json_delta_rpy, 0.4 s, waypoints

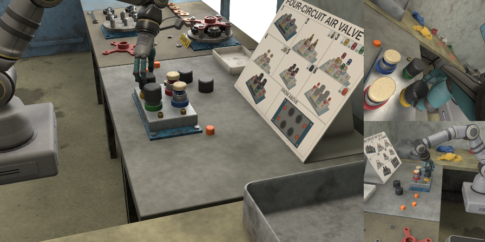R 439 37 100, 0 -1 -100, -59 -81 1, 39, tips 13 12 105, 20 65 106, 6 64 105. Base. Camera 253 -1029 562, 22 84 -49, 96 -27 -2

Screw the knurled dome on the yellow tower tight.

{"arm": {"position": {"x": 1.2, "y": -0.7, "z": 0.5}, "rotation": {"roll": 0.0, "pitch": -0.1, "yaw": 9.0}, "grip": 0.55, "thumb": {"thumb_x": -0.4, "thumb_y": -2.6, "thumb_z": 0.1}, "index": {"index_x": 0.0, "index_y": 2.9, "index_z": 0.0}, "middle": {"middle_x": -0.7, "middle_y": 2.9, "middle_z": 0.3}}}
